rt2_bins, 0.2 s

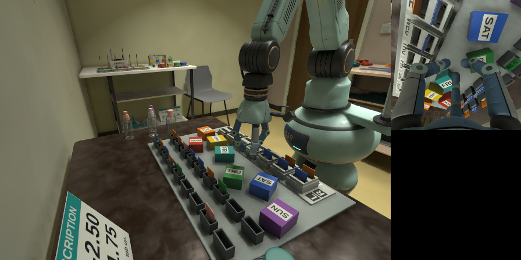R 359 186 92, 0 0 -100, 97 25 0, 23, tips 0 -20 146, 17 9 147, -17 10 146. Base. Camera 607 656 376, -17 -90 -40, -98 19 -3

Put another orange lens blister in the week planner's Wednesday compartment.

0 164 137 127 128 128 128 212 128 128 128 128 128 128 128 128 128 128 128 128
